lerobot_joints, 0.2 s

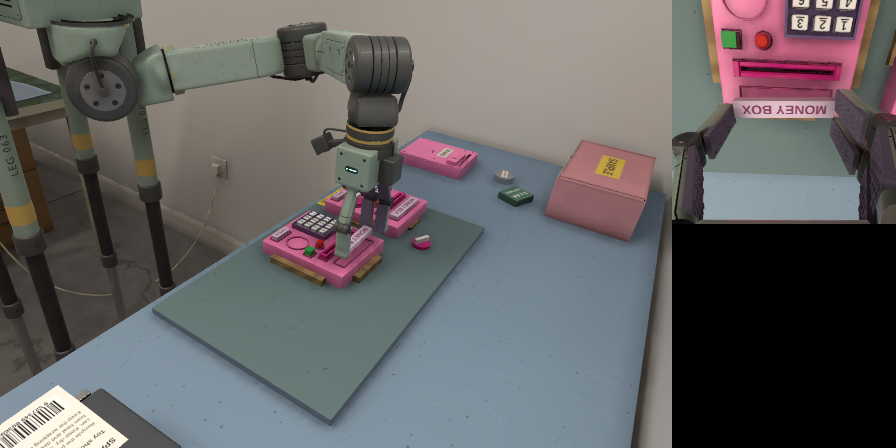R joints -57 98 80 100 81 98 133, 727 53 72, 0 0 -100, -4 100 0, 83. Torso joints 589. Base. Camera 1010 -476 451, -45 73 -52, 83 55 6
{"j1.pos": -56.7, "j2.pos": 97.6, "j3.pos": 80.3, "j4.pos": 100.1, "j5.pos": 80.6, "j6.pos": 98.2, "j7.pos": 133.2, "grip.pos": 69, "t1.pos": 588.8, "forward.pos": 0.0, "left.pos": 0.0, "turn_left.pos": 0.0}

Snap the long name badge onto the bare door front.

{"j1.pos": -57.1, "j2.pos": 96.8, "j3.pos": 81.2, "j4.pos": 101.0, "j5.pos": 81.9, "j6.pos": 97.5, "j7.pos": 134.9, "grip.pos": 62, "t1.pos": 588.9, "forward.pos": 0.0, "left.pos": 0.0, "turn_left.pos": 0.0}
